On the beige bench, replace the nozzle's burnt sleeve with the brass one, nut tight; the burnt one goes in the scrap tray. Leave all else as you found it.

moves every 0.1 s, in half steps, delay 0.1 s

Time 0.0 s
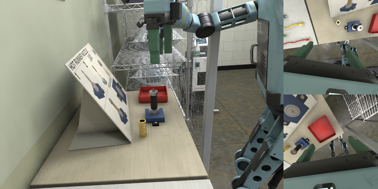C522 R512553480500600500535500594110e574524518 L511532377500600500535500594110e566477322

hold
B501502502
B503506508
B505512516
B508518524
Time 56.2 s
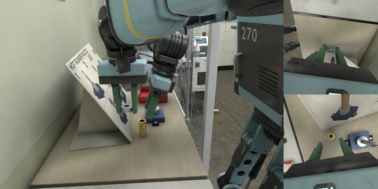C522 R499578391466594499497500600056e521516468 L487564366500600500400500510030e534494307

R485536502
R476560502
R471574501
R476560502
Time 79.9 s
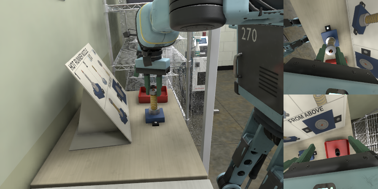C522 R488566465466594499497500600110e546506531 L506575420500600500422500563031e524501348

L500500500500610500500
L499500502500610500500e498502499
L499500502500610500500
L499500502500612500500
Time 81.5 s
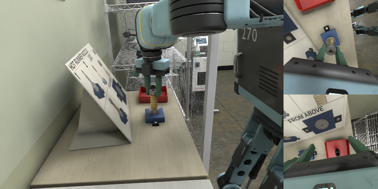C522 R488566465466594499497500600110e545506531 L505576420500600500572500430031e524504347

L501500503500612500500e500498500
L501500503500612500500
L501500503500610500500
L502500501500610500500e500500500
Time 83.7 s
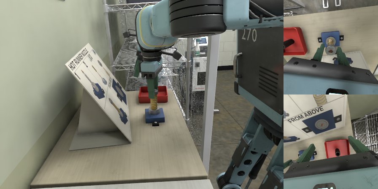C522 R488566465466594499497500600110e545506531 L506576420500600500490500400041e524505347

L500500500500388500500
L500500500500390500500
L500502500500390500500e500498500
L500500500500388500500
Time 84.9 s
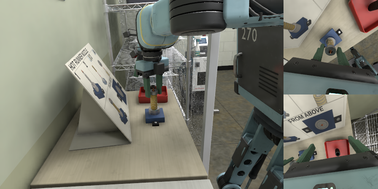C522 R488566465466594499497500600110e546506531 L505576420500600500567500575041e524503347

L500500500502388501500e500494500
L500500500502390501500
L501498498500390500500
L500500500501388498500e500496500
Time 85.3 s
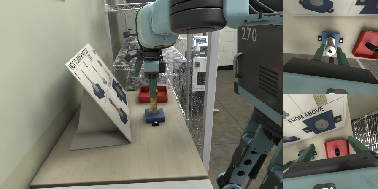C522 R488566465466594499497500600110e546506531 L506576420500600500490500599041e524503347

L500500500502396501500
L500500500500436500500
L500500500500478500500
hold
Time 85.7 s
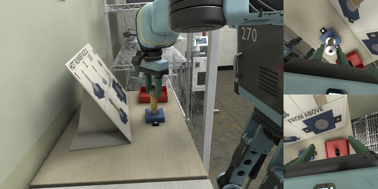C522 R488566465466594499497500600110e546506531 L506576420500600500435500576041e524502347

L500500500500500500460
hold
hold
hold
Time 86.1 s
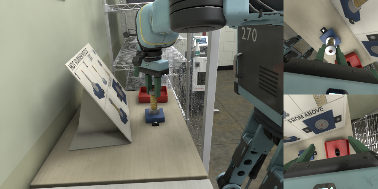C522 R488566465466594499497500600110e546506531 L506576420500600500435500576031e524502347

hold
hold
L499500502500546500500
L499500502500594500500e501500498
L499500502500610500500
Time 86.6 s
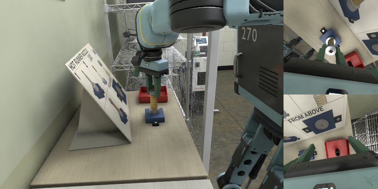C522 R488566465466594499497500600110e546506531 L506576420500600500454500589031e524502347

L499500502500612500500
L499500502500612500500e498502499
L499500502500612500500
L499500502500612500500
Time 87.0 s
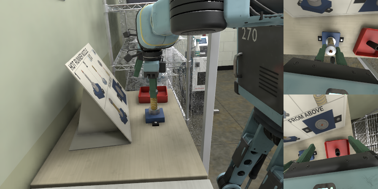C522 R488566465466594499497500600110e545506531 L506576420500600500535500594031e524503347

L499500502500612500500e502500501
L499500502500610500500
L499500502500610500500
L499500502500612500500e499500502
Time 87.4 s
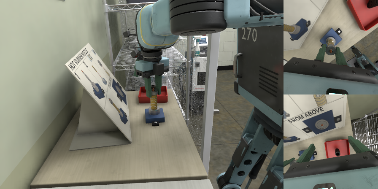C522 R488566465466594499497500600110e546506531 L506576420500600500593500537031e524504347

L499500502499612502500
L499500502499610502500
L499500502499610502500e501500503
L499500502500612500500
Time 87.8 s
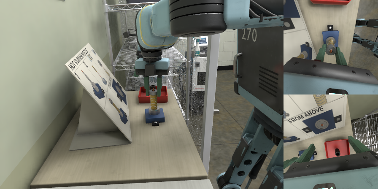C522 R488566465466594499497500600110e546506531 L506576420500600500585500447031e524504347

L501500503500612500500
L501500503500612500500e499500502
L501500503500612500500
L501500503500612500500
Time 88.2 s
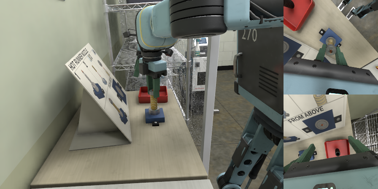C522 R488566465466594499497500600110e545506531 L505576420500600500527500404031e524505347

L500500500499610502500e502498501
L500500500499610502500
L500500500500612500500
L500500500498612499500e499500502
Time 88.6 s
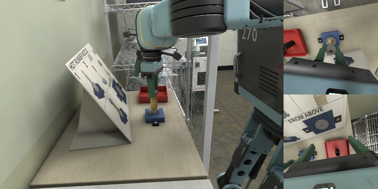C522 R488566465466594499497500600110e546505531 L505576420500600500447500415031e524505346

L500500500500604500500
L500500500500564500500
L500500500500522500510
L500500500500504500500
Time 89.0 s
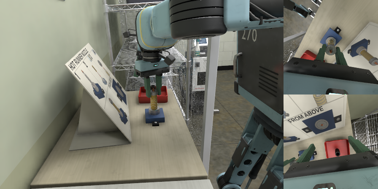C522 R488566465466594499497500600110e546506531 L506576420500600500408500460031e524505346

hold
hold
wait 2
L500500500500456500500
L500500500500412500500e501494503
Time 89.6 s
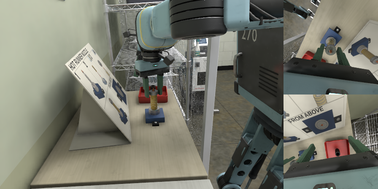C522 R488566465466594499497500600110e546506531 L506576420500600500414500449041e524506346

L500500500500396500500
L500498500500396500500
L500500500500396500500e499498502
L500500500500396500500
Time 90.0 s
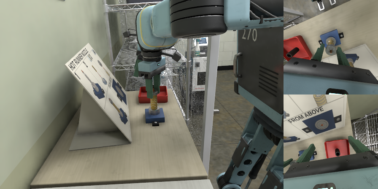C522 R488566465466594499497500600110e546506531 L506576420500600500465500406041e524505347

L500500500500396500500
L500500500500396500500e500496500
L500500500500396500500
L500500500500394500500
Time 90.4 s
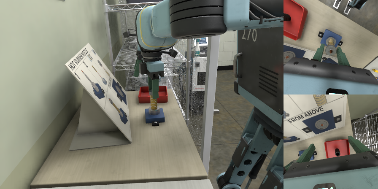C522 R488566465466594499497500600110e546506531 L505576420500600500542500409041e524504347

L500500500500394500500e500498500
L500500500500396500500
L500500500500396500500
L500502500500396500500e500496500
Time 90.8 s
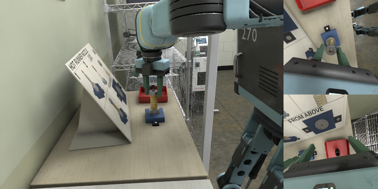C522 R488566465466594499497500600110e546506531 L506576420500600500594500466041e524505347

L500500500500396500500
L500500500502396501500
L500500500502396501500e500496500
L500500500500396500500
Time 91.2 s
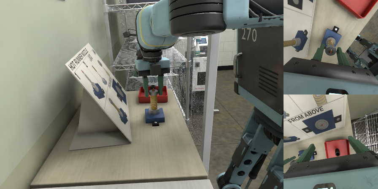C522 R488566465466594499497500600110e546506531 L506576420500600500591500542041e524504347

L500500500501396498500
L500500500501394498500e500498500
L500500500500394500500
L502500501500396500500
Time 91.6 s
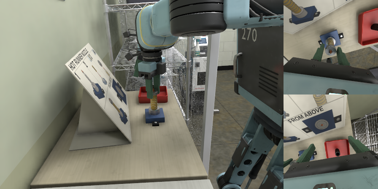C522 R488566465466594499497500600110e546506531 L505576420500600500534500594041e524503347

L500500500500396500500e500496500
L498500499500402500500
L500498500502440501500
L500500500502480501500
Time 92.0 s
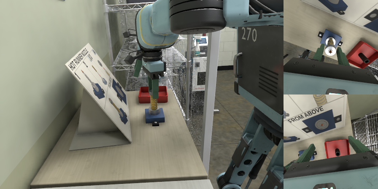C522 R488566465466594499497500600110e546506531 L505576420500600500463500593041e524503347

L500500500500496500500
L500500500500500500460
hold
hold
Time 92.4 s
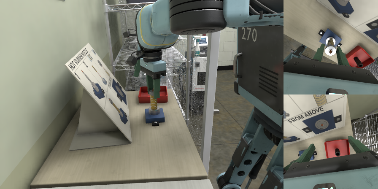C522 R488566465466594499497500600110e546506531 L506576420500600500459500591032e524503347

L499500502500500500500
hold
hold
L499500502500544500500
L499500502500588500500e501498503
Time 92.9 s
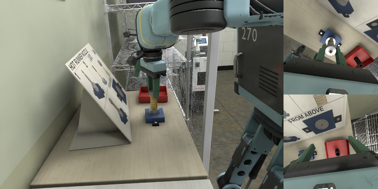C522 R488566465466594499497500600110e546506531 L506576420500600500480500598031e524503347

L499500502500604500500
L499500502500606500500
L499500502499606502500e499500502
L499500502499606502500
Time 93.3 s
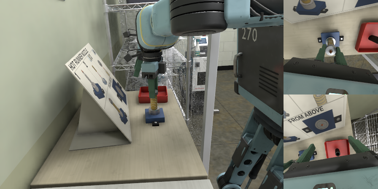C522 R488566465466594499497500600110e546506531 L506576420500600501546499589031e524503347

L499500502497606501500
L499500502497606501500e501500503
L499500502500606500500
L499500502500606500500
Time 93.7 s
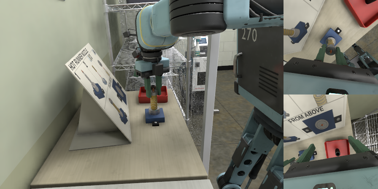C522 R488566465466594499497500600110e546506531 L506576420500600500595500530031e524504347

L499500502499606502500e499498502
L499500502500606500500
L499500502500606500500
L499500502500606500500e502498501
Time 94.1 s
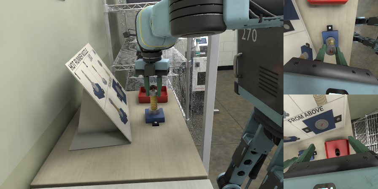C522 R488566465466594499497500600110e545506531 L506576420500600500588500453031e524505347

L499500502500604500500
L499500502500604500500
L499500502500604500500e500500500
L499500502500606500500
